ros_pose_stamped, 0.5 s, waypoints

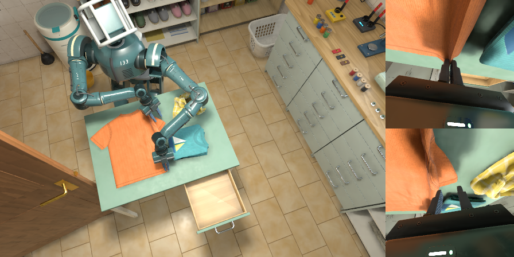R 286 235 870, 28 39 -88, -82 57 0, 35. L 570 339 834, 46 20 -86, -39 92 0, 5. Base. Camera 897 529 2184, -40 -5 -92, -14 99 0
right_pose: {position: {x: 0.2856, y: 0.2347, z: 0.8700}, orientation: {x: -0.448, y: 0.860, z: 0.112, w: 0.219}}
right_gripper: {position: 0.0353}
left_pose: {position: {x: 0.5698, y: 0.3393, z: 0.8337}, orientation: {x: -0.192, y: 0.946, z: 0.052, w: 0.256}}
left_gripper: {position: 0.0049}
base: {forward: 0.0000, left: 0.0000, turn_left: 0.000}

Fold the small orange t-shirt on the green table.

right_pose: {position: {x: 0.2916, y: 0.2598, z: 0.8410}, orientation: {x: -0.446, y: 0.860, z: 0.112, w: 0.219}}
right_gripper: {position: 0.0323}
left_pose: {position: {x: 0.5699, y: 0.3395, z: 0.8336}, orientation: {x: -0.192, y: 0.946, z: 0.051, w: 0.256}}
left_gripper: {position: 0.0063}
base: {forward: 0.0001, left: 0.0001, turn_left: 0.000}
